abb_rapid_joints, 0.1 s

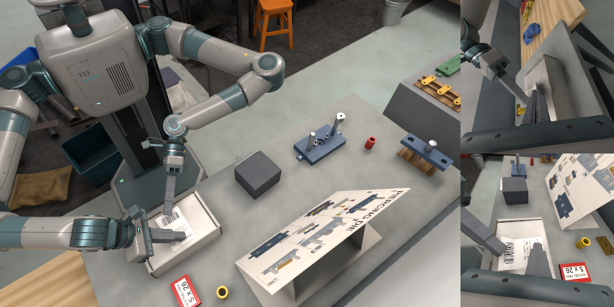R joints 80 32 -74 88 -82 63 -27, 703 -23 93, 13 64 -76, 98 -19 0, 0. L joints 90 34 -102 130 -159 59 17, 615 -22 101, 68 -54 -50, -61 -4 -79, 0. Torso joints 645. Base. Camera 1036 -3 905, -51 25 -82, 51 86 -5
T_ROB_R: MoveAbsJ [79.7,31.9,-74.4,88.3,-82.0,62.9,-27.2], vmax, fine, tool0;
T_ROB_R: g_MoveTo 0.0;
T_ROB_L: MoveAbsJ [89.9,33.5,-102.5,130.1,-158.9,58.5,16.6], vmax, fine, tool0;
T_ROB_L: g_MoveTo 0.2;
Set_torso [644.9];
Set_base [0.0,0.0,0.0];

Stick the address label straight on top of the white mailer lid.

T_ROB_R: MoveAbsJ [79.2,31.7,-74.7,88.1,-82.3,62.6,-27.4], vmax, fine, tool0;
T_ROB_L: MoveAbsJ [89.9,33.5,-102.5,130.0,-158.7,58.4,16.5], vmax, fine, tool0;
T_ROB_L: g_MoveTo 0.0;
Set_base [0.1,0.0,0.0];
